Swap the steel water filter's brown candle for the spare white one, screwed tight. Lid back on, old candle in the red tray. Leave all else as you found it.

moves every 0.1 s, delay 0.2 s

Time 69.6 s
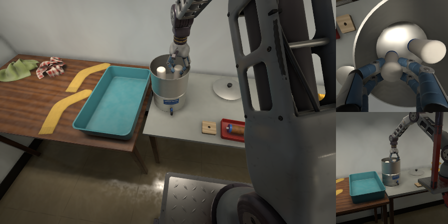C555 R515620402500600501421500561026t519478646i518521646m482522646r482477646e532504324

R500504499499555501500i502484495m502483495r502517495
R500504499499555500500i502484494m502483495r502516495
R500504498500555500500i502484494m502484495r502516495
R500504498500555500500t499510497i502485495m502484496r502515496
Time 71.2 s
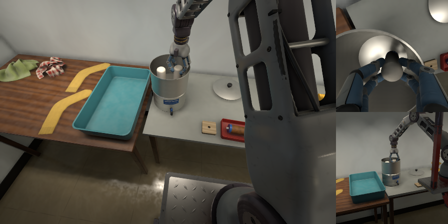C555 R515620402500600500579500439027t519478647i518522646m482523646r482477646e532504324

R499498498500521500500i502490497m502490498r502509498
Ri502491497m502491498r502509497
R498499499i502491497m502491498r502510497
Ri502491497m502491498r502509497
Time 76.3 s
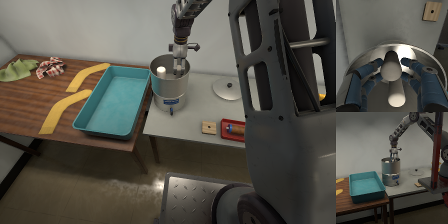C555 R515620402500600500495500400036t518474647i518526646m482525647r482474647e532504325

Rt500509497i500487496m500486496r500514496
R500500499500502500500t500519493i500474489m500473489r500527489
R500500499500513500500t500523490i500468485m500467484r500533484
R500500500500527500500t500521491i500473487m500471486r500531486
R500500500500541500500t500519492i500475489m500474488r500528488
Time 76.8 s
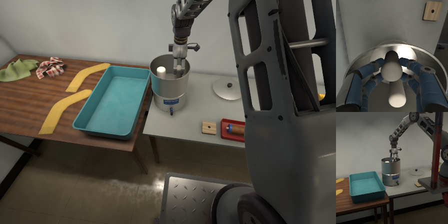C555 R515620402500600500487500401027t519478646i518521645m482521646r482477646e532504324

R500499500500550500500t499517493i500477490m500475489r500526489
R500499500500553500500i500477491m500476490
R500500500500554501500t499517494
R501500500500554501500
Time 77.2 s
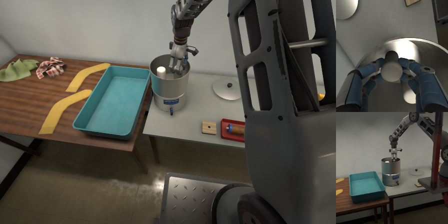C555 R515620402500600500427500432027t519478646i518521645m482521646r482477646e532505325

R501499500500554500500
R501500499500554500500r500526490
R500500499500554500500
R501500499500555500500
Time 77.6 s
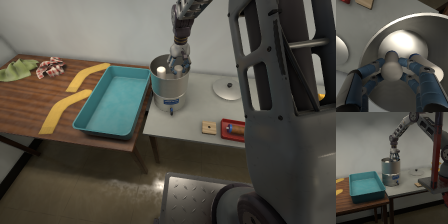C555 R515620402500600500400500495027t519478646i518521645m482521646r482477646e532505325

R501500499500555500500t500515494i500478491m500476490r500524490
R501500499500554501500
R501500499500554501500m500477490r500523491
R500500499500554500500
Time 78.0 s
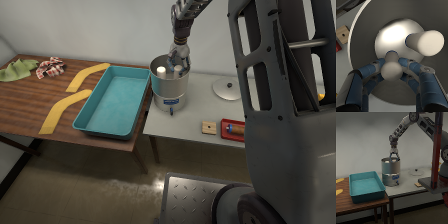C555 R515620402500600500428500570027t519478646i518521646m482522646r482478646e532505325

R500500499500554500500
R500500499500554500500
R501500499499554500500m500476490
R501500499500554501500
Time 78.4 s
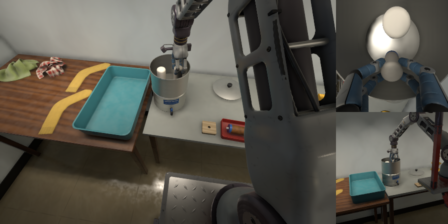C555 R515620402500600500501500600027t519479645i518522646m482522646r482478646e532505325

R500500499500554500500
R500499499500555500500
R500499499500555500500
R500500499500554501500
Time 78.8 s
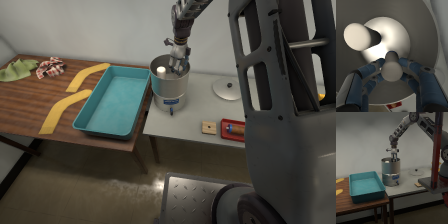C555 R515620402500600500573500568027t519479645i518522646m482522646r482478646e532505325

R500500499500554501500
R500500499500554500500
R500499499500554500500
R500499499500554500500i501477491m501475490r501524490
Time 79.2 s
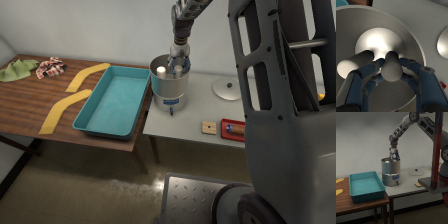C555 R515620402500600500600500494027t519478645i518521646m482521646r482478646e532505325

R500500499500553501500
R500500499500545501500
R500499499500535500500
R500499499500520500500
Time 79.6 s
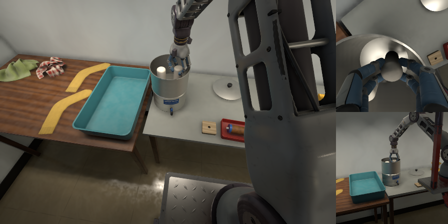C555 R515620402500600500561501421027t519478645i518521645m482521646r482477646e532505325

Rt499516494i501477491m501475490r501526490
hold
hold
Rt500509497i500488496m500487496r500514496
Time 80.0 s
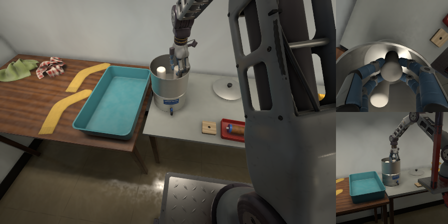C555 R515620402500600500546500411027t519478646i518521645m482521646r482477646e532505325

R500498499t501500500i500500501m500499500r500501500
R500497499t500499500i500501500m500501500r500499500
R500497500
R500495500t499500499i500501499m500501499r500500499
R500494500500498500500t500500499
R500493500500487500500t500496500i500505500m500505500r500496500
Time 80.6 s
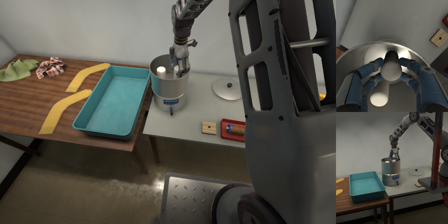C555 R515619402500600500546500411032t519475646i518523646m482523646r482474646e532504324

R500493500500473500500t500494500i500507500m500507500r500495500
R500492500500459500500t499493501i500506501m500506501r500495500
R500494500500450499500t499497501r500498501
R500496500500447499500
